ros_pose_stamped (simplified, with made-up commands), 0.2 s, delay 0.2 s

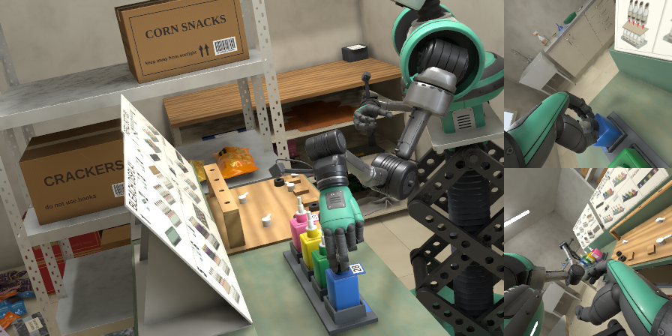R 197 -6 183, -59 80 -1, 80 59 -1, 51, tips 15 14 124, 24 80 126, 6 80 125, -10 40 66, -21 39 60. L 304 685 130, -2 0 -100, 14 -99 0, 23, tips 17 -26 124, 24 -63 125, 5 -65 125, -10 -41 57, -21 -40 52. Base. Camera 200 1676 707, 22 -91 -34, -97 -17 -17
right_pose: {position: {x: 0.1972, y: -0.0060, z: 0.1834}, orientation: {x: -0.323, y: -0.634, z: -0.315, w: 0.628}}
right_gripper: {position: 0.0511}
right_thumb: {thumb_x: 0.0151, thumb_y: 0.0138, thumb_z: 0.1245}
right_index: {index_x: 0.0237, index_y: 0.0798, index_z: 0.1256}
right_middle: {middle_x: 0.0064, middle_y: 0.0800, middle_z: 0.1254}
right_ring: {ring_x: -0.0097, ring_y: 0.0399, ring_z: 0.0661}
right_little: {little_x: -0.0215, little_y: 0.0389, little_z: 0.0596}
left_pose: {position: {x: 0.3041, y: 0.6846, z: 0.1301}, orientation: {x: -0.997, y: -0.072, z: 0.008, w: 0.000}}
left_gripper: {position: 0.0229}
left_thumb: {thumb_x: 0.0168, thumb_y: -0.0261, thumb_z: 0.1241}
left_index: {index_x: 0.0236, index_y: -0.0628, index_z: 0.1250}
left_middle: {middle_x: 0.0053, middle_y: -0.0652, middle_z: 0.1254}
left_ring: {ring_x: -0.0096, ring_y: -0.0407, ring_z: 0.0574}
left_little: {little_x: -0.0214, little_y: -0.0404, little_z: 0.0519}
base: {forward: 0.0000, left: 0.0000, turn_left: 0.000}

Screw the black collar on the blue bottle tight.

right_pose: {position: {x: 0.1973, y: -0.0055, z: 0.1833}, orientation: {x: -0.323, y: -0.634, z: -0.315, w: 0.628}}
right_gripper: {position: 0.0510}
right_thumb: {thumb_x: 0.0154, thumb_y: 0.0134, thumb_z: 0.1245}
right_index: {index_x: 0.0237, index_y: 0.0800, index_z: 0.1256}
right_middle: {middle_x: 0.0059, middle_y: 0.0794, middle_z: 0.1254}
right_ring: {ring_x: -0.0097, ring_y: 0.0400, ring_z: 0.0661}
right_little: {little_x: -0.0214, little_y: 0.0392, little_z: 0.0598}
left_pose: {position: {x: 0.3024, y: 0.6872, z: 0.1279}, orientation: {x: -0.936, y: 0.351, z: 0.005, w: 0.003}}
left_gripper: {position: 0.0079}
left_thumb: {thumb_x: 0.0176, thumb_y: -0.0553, thumb_z: 0.1133}
left_index: {index_x: 0.0215, index_y: -0.0492, index_z: 0.1202}
left_middle: {middle_x: 0.0052, middle_y: -0.0509, middle_z: 0.1190}
left_ring: {ring_x: -0.0106, ring_y: -0.0416, ring_z: 0.0568}
left_little: {little_x: -0.0214, little_y: -0.0416, little_z: 0.0510}
base: {forward: 0.0000, left: -0.0002, turn_left: 0.000}
